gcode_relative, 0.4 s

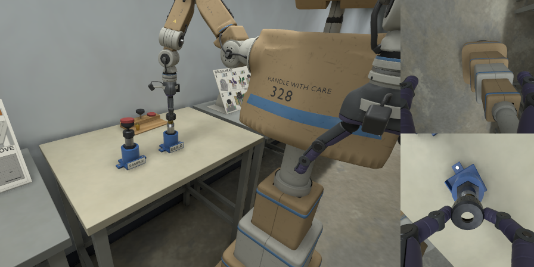R 139 -517 163, -1 0 -100, -58 -82 0, 36, tips 0 -26 146, 0 27 147. L 368 178 309, 0 0 -100, 0 -100 0, 126, tips 0 75 146, 0 -74 147. Base. Camera 707 186 506, -66 -61 -43, -69 72 4

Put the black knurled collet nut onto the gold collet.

T1 G91 G1 X1.0 Y-0.9 Z-0.8 A0.0 B0.0 C0.0 S21.8
